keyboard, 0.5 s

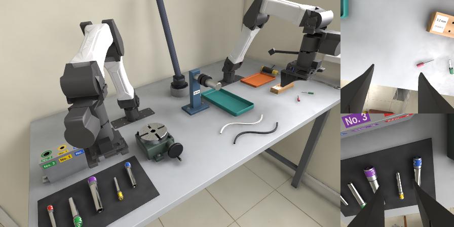R -224 402 423, -1 100 -1, 87 1 49, 50. L 466 386 775, 2 100 3, 85 -3 53, 75. Camera 498, -5 54 84, 100 9 0

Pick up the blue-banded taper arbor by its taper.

R> d57 f39 s2 i2 e3 j1
